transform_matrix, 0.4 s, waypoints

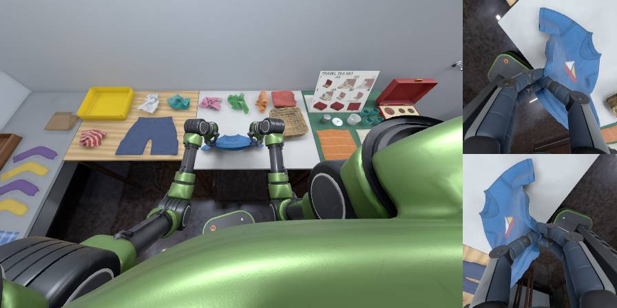R 489 -262 1018, 0 0 -100, -91 -41 0, 0, tips 0 -9 145, 12 2 146, -12 2 146. L 549 -37 1019, 0 0 -100, 57 -82 0, 0, tips 0 9 145, 12 -1 146, -12 -2 146. Base. Camera 93 -18 1790, 42 -12 -90, -27 -96 0
right matrix: 0.414 -0.910 0.000 0.489 -0.910 -0.414 0.002 -0.262 -0.002 -0.001 -1.000 1.018; gripper: 0.000; thumb: 0.000 -0.009 0.145; index: 0.012 0.002 0.146; middle: -0.012 0.002 0.146
left matrix: 0.825 0.566 0.002 0.549 0.566 -0.825 0.001 -0.037 0.002 0.000 -1.000 1.019; gripper: 0.000; thumb: 0.000 0.009 0.145; index: 0.012 -0.001 0.146; middle: -0.012 -0.002 0.146
base: 0.000 0.000 0.000

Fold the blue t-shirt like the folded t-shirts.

right matrix: 0.415 -0.910 0.005 0.481 -0.910 -0.415 -0.003 -0.268 0.005 -0.003 -1.000 1.074; thumb: 0.000 0.017 0.129; index: 0.012 -0.019 0.134; middle: -0.012 -0.017 0.134
left matrix: 0.830 0.558 0.006 0.541 0.558 -0.830 0.000 -0.043 0.005 0.003 -1.000 1.075; thumb: 0.000 -0.019 0.129; index: 0.012 0.019 0.134; middle: -0.012 0.017 0.135
